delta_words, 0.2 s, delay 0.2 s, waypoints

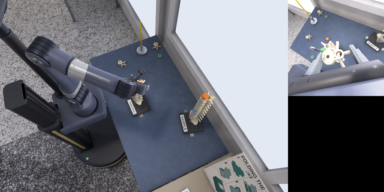R -47 854 465, 23 81 53, 92 0 -39, 74. Base. Camera 1287, -3 91 42, 100 3 0

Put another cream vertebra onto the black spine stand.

R left 8 up 18 away 22 tipaway 2 ccw 16 close 10 B500500500
